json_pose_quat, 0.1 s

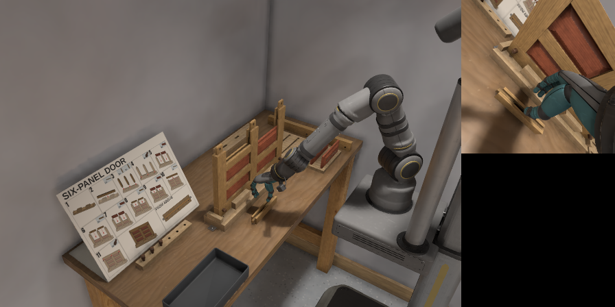R 422 216 82, 0 0 -100, 100 6 0, 34, tips 13 16 105, 18 63 106, 4 63 106. Base. Camera -109 1132 979, 49 -67 -56, -81 -59 0
{"arm": {"position": [0.422, 0.216, 0.082], "rotation": [0.003, 0.687, 0.726, 0.000], "gripper": 0.034, "thumb": [0.013, 0.016, 0.105], "index": [0.018, 0.063, 0.106], "middle": [0.004, 0.063, 0.106]}, "base": [0.000, 0.000, 0.000]}

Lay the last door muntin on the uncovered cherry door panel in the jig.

{"arm": {"position": [0.418, 0.200, 0.056], "rotation": [0.002, 0.687, 0.726, -0.001], "gripper": 0.035}}
